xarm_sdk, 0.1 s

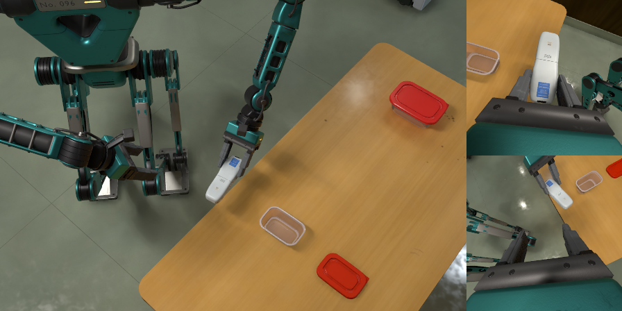R 384 130 265, -28 57 -77, 90 44 0, 71. L 329 350 116, 58 -40 -71, -56 -83 0, 51. Camera 1059 308 1367, -52 3 -85, 8 100 -1
right.set_servo_cartesian([383.7, 130.4, 265.1, -180.0, -39.5, 115.9])
right.set_gripper_position(638)
left.set_servo_cartesian([328.8, 349.7, 116.4, -179.7, -44.9, -34.6])
left.set_gripper_position(465)

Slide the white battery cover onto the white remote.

right.set_servo_cartesian([384.9, 128.8, 266.9, -180.1, -39.4, 116.1])
left.set_servo_cartesian([329.7, 367.0, 112.9, -180.0, -45.1, -29.4])
left.set_gripper_position(375)
